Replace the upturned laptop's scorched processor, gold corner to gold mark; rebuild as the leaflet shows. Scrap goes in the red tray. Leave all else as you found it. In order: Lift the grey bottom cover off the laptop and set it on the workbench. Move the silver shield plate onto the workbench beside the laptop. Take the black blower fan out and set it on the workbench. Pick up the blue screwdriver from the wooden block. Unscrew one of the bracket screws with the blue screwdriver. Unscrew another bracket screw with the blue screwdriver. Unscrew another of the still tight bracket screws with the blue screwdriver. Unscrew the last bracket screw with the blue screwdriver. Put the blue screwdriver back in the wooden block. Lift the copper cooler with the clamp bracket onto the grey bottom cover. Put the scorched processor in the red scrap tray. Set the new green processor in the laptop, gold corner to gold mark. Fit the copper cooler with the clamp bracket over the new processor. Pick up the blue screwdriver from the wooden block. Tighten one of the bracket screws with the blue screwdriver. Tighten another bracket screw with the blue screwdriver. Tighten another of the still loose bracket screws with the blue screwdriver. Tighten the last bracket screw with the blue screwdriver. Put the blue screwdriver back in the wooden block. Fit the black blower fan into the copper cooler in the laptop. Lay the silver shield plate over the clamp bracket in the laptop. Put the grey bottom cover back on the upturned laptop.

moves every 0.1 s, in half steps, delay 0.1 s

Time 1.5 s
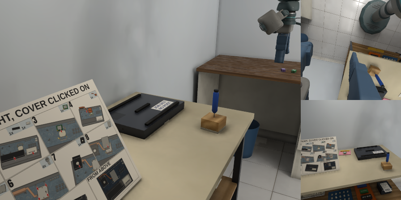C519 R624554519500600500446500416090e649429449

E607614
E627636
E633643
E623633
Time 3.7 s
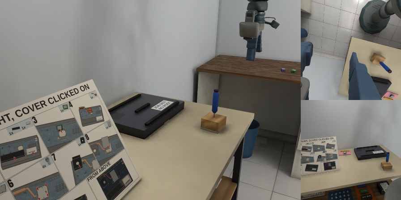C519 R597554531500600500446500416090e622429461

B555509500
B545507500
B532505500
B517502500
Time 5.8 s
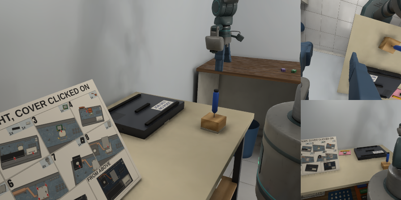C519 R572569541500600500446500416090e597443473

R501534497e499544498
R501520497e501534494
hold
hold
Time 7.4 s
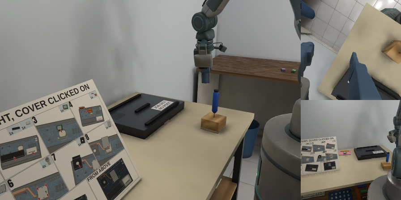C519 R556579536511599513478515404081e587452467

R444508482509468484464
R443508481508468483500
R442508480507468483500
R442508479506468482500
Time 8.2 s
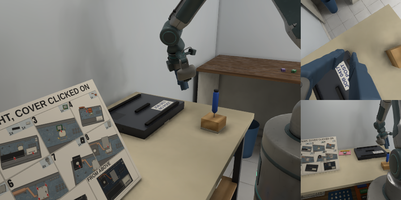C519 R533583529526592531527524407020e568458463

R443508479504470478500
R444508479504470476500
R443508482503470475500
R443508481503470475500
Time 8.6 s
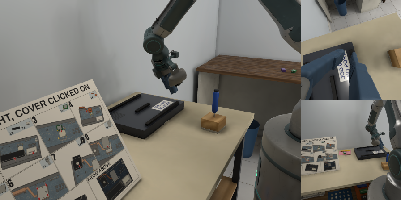C519 R521585526532586540550520416020e557464461

R444508481502472476500
R444508480500472474500
R444508482500474473500
R443508481500474472500
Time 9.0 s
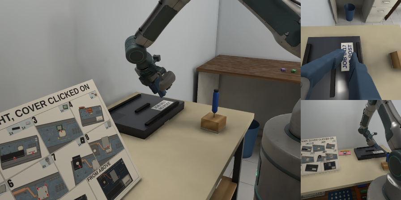C519 R510587522538579547568510428020e547472458

R443508482501474473500
R446506482500474473500
R449506483499478473500
R460504486498482478500
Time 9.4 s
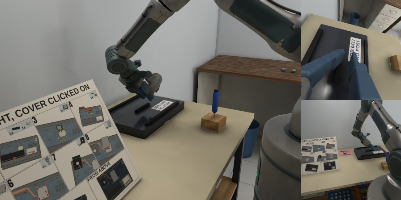C519 R498589518544571554581495441020e537482454

R471504488499488485500
R487500495501492493500
hold
hold
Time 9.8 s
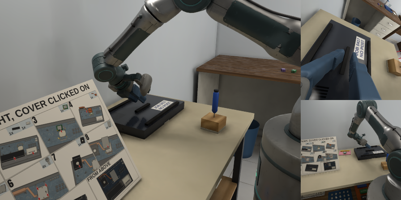C519 R491591516547566558585484449020e531489452

hold
hold
R503496501
R503494501
hold
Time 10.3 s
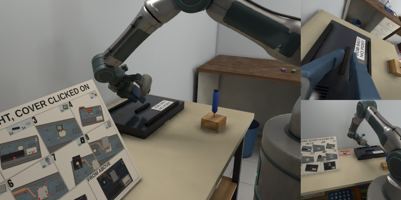C519 R491590516547566559585484449020e531489452

hold
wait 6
R511512507
R518528513
R516536513
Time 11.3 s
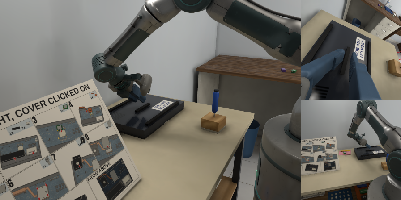C519 R491591516547566559585485449020e531489452

R508530505498500501500
R504518500
hold
hold
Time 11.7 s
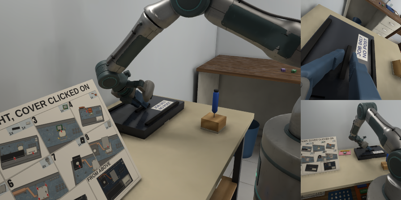C519 R493597518547566558585484450020e530492454

hold
R502498499
R502502499
R503504501
R503506501
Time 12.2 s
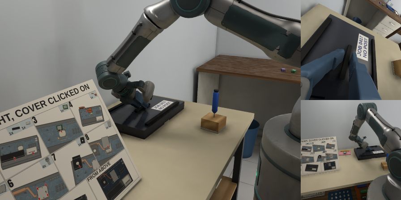C519 R493598518547566558585484450020e530493454

R502498499
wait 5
R503498501
R501496502500500500481
hold
hold
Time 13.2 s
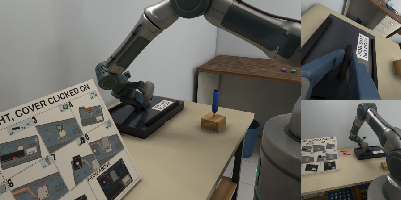C519 R493598518547566558585484450019e530493454

R504498499
hold
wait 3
R504494499
R504488499
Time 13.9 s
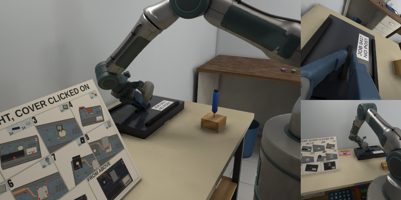C519 R493598518547566558585484449012e530493454

R504480499
R504476499
hold
hold
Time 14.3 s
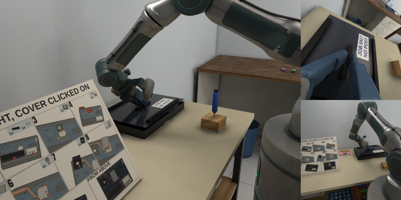C519 R493595518547566558585484450012e531491454

R503496501
hold
hold
hold
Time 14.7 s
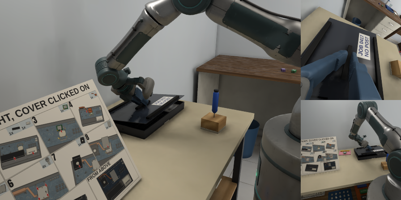C519 R493594518547566558585485449011e531491454

R501480491498502501500
R501462476499508503500
R503462452496520506500
R503484434496530510500
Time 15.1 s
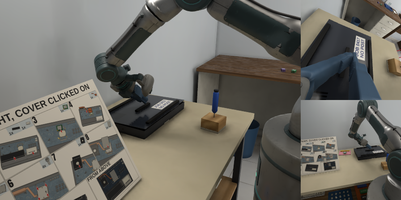C519 R493590515548567556583486447000e532488453

R501498451496524506500
R501498477
R503498498498502501500
hold
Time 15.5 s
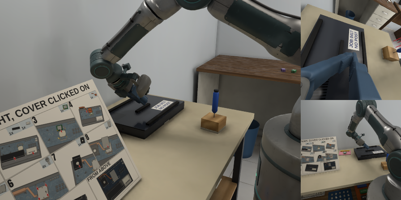C519 R493589507552570549576487436000e532487450

hold
hold
R501498509502494499500
R497498518502488496500
R496498528503480493500
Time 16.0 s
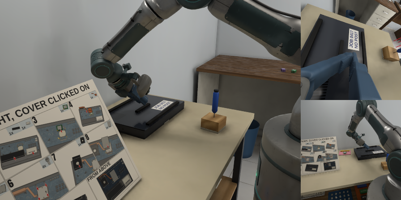C519 R493589508551570549577487437000e532487451

R495500531503478494500
R497500529503480494500
R497498521503484497500
R500498511
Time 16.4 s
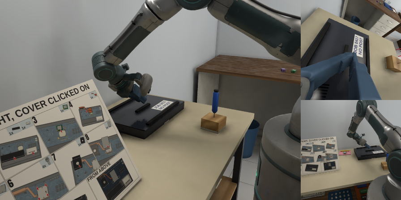C519 R492590513547567557584485448000e532488451

R501496504502496499519
hold
R502498499500500500500
hold
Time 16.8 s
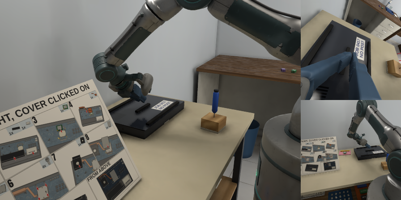C519 R491589515546566560586485451010e532487451

hold
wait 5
R511514507
R517528513
R516538515
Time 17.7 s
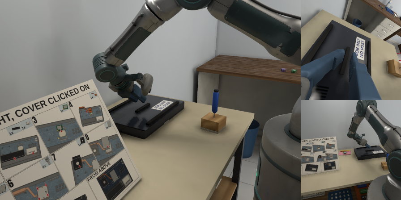C519 R492590515546566560586485451019e532488451

R509530507
R505518502
hold
R502498499
